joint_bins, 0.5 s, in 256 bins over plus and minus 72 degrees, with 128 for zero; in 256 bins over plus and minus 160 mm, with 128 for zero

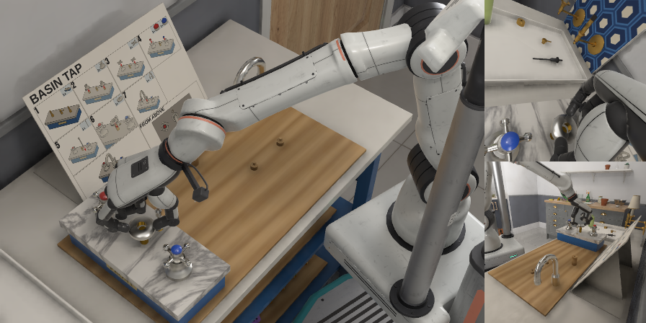R joints -63 9 108 -10 32 -5, 321 552 135, 0 -1 -100, 48 88 -1, 27, tips 24 33 156, 23 98 157, 9 64 89, -14 61 79, -32 59 72. Torso joints 412. Camera -523 920 1352, 54 -39 -75, -58 -82 1

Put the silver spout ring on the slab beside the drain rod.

128 129 129 129 126 128 22 128 128 128 128 128 128 128 128 128 128 128 128 128 128 128 128
